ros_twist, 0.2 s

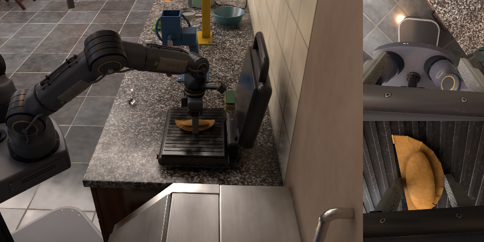R 519 -428 78, 0 0 -100, -66 -75 0, 63. L 307 -35 463, 0 0 -100, 0 -100 0, 110. Camera -171 -1198 844, 51 63 -59, 76 -65 -3

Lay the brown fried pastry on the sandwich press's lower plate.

right_twist: {linear: {x: 0.000, y: -0.002, z: -0.030}, angular: {x: 0.00, y: 0.00, z: 0.00}}
right_gripper: {position: 0.063}
left_twist: {linear: {x: 0.000, y: 0.000, z: 0.000}, angular: {x: 0.00, y: 0.00, z: 0.00}}
left_gripper: {position: 0.110}
